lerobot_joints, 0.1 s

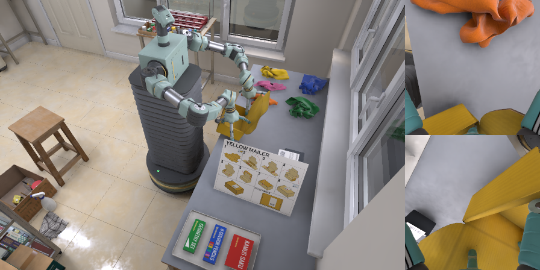R joints 88 29 -106 109 97 -91 6, 497 -123 878, 20 -6 -98, -25 96 -11, 142, tips 0 -105 130, 87 48 138, -93 54 131. L joints 66 32 -82 99 97 -127 -41, 521 223 838, 16 33 -93, 84 45 30, 142, tips 0 110 127, 94 -55 129, -105 -61 117. Torso joints 385. Base. Camera 752 -1170 2036, -27 61 -75, 93 37 -3
{"right_j1.pos": 88.3, "right_j2.pos": 28.9, "right_j3.pos": -106.5, "right_j4.pos": 108.8, "right_j5.pos": 97.2, "right_j6.pos": -90.8, "right_j7.pos": 6.3, "right_grip.pos": 100, "right_thumb_x.pos": 0.0, "right_thumb_y.pos": -105.2, "right_thumb_z.pos": 130.0, "right_index_x.pos": 87.0, "right_index_y.pos": 48.4, "right_index_z.pos": 138.3, "right_middle_x.pos": -93.1, "right_middle_y.pos": 53.6, "right_middle_z.pos": 130.5, "left_j1.pos": 66.0, "left_j2.pos": 32.3, "left_j3.pos": -82.1, "left_j4.pos": 99.0, "left_j5.pos": 97.4, "left_j6.pos": -126.8, "left_j7.pos": -40.9, "left_grip.pos": 100, "left_thumb_x.pos": 0.0, "left_thumb_y.pos": 109.6, "left_thumb_z.pos": 126.9, "left_index_x.pos": 94.4, "left_index_y.pos": -54.8, "left_index_z.pos": 129.3, "left_middle_x.pos": -105.2, "left_middle_y.pos": -60.5, "left_middle_z.pos": 117.2, "t1.pos": 385.4, "forward.pos": 0.0, "left.pos": 0.0, "turn_left.pos": 0.0}

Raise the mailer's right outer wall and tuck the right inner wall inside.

{"right_j1.pos": 84.3, "right_j2.pos": 31.0, "right_j3.pos": -107.1, "right_j4.pos": 115.7, "right_j5.pos": 84.5, "right_j6.pos": -89.5, "right_j7.pos": 14.6, "right_grip.pos": 100, "right_thumb_x.pos": 0.0, "right_thumb_y.pos": -105.2, "right_thumb_z.pos": 130.0, "right_index_x.pos": 106.2, "right_index_y.pos": 49.0, "right_index_z.pos": 114.3, "right_middle_x.pos": -95.8, "right_middle_y.pos": 54.6, "right_middle_z.pos": 128.0, "left_j1.pos": 64.7, "left_j2.pos": 33.7, "left_j3.pos": -83.0, "left_j4.pos": 102.5, "left_j5.pos": 86.6, "left_j6.pos": -126.9, "left_j7.pos": -38.4, "left_grip.pos": 100, "left_thumb_x.pos": 0.0, "left_thumb_y.pos": 109.6, "left_thumb_z.pos": 127.0, "left_index_x.pos": 95.3, "left_index_y.pos": -55.3, "left_index_z.pos": 128.4, "left_middle_x.pos": -101.5, "left_middle_y.pos": -48.9, "left_middle_z.pos": 123.2, "t1.pos": 385.4, "forward.pos": 0.1, "left.pos": 0.0, "turn_left.pos": 0.0}
